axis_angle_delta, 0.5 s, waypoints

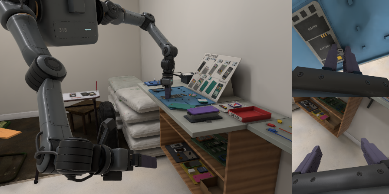R 592 -242 59, 14 84 -52, 92 8 37, 94. L 273 509 20, 0 0 -100, 26 -96 0, 19. Base. Camera 918 -653 412, -55 78 -28, 82 57 -3

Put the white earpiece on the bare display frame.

right position: 0.0 0.0 0.0
left position: 0.0 0.0 0.8; gripper: 1.0
base: 0.0 0.0 0.0
